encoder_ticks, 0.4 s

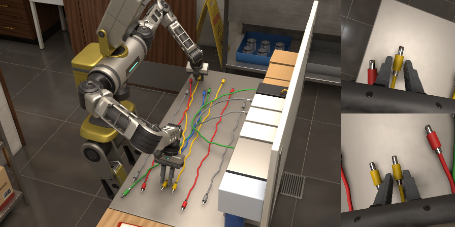R joints 86 27 -128 115 -109 82 7, 312 -196 17, -2 -43 -90, -100 4 0, 21. L joints 76 102 -121 113 45 -61 130, 202 558 16, -4 42 -91, 99 10 0, 23. Torso joints 449. Base. Camera 812 -1283 1297, -31 72 -62, 93 36 -4
3024,2358,597,3352,804,2977,2126,21,2909,3204,666,3336,2561,1356,3523,23,449,0,0,2048

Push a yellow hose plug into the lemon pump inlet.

3021,2372,600,3357,795,2981,2121,21,2909,3203,666,3338,2558,1353,3526,23,449,0,0,2048
